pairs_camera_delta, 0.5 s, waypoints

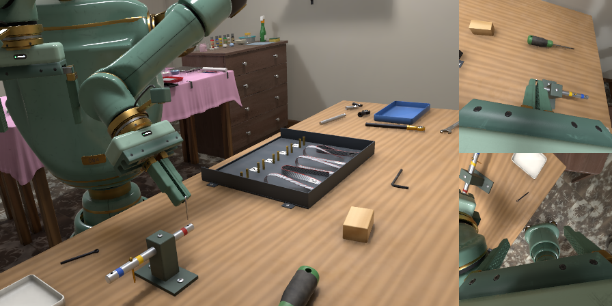R -316 -55 677, 7 94 34, -98 12 -14, 110. L -78 66 630, 59 78 -19, -63 30 -72, 4. Camera 379, -7 -94 -34

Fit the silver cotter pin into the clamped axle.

R: position x=+0 y=+0 z=+0 | L: position x=-1 y=+5 z=+2 grip=-3
